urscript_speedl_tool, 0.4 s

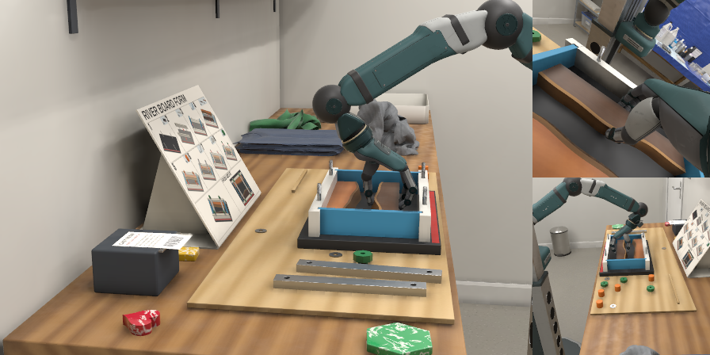R 243 406 1518, 1 99 16, 98 2 -18, 45, tips 14 17 124, 20 77 125, 4 77 125. Base. Camera 462, 0 23 97, 100 1 0

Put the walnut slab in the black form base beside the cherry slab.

speedl(in_tool([-0.004, 0.001, 0.001, -0.01, 0.02, -0.01]), a=5)
rq_move(173)
set_thumb([-0.002, -0.022, 0.012])
set_index([0.001, 0.016, 0.006])
set_middle([0.001, 0.009, 0.004])
set_base([0.000, 0.000, 0.000])
